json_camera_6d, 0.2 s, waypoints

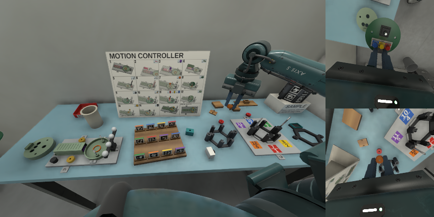R 298 -18 486, 1 77 64, 78 40 -49, 20. L -536 84 290, 0 76 65, 5 65 -76, 14. Base. Head -19 40. Camera 414, 0 -76 -64
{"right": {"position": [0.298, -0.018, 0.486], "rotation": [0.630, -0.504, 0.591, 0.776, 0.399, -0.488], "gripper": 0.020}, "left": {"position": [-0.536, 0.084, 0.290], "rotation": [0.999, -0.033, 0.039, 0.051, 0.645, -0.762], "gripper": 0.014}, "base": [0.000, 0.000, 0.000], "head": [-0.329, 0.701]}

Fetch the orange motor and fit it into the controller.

{"right": {"position": [0.243, -0.008, 0.474], "rotation": [0.621, -0.507, 0.598, 0.784, 0.398, -0.477], "gripper": 0.014}, "left": {"position": [-0.536, 0.084, 0.290], "rotation": [0.998, -0.041, 0.044, 0.060, 0.641, -0.765], "gripper": 0.008}, "base": [0.000, 0.000, 0.000], "head": [-0.320, 0.700]}
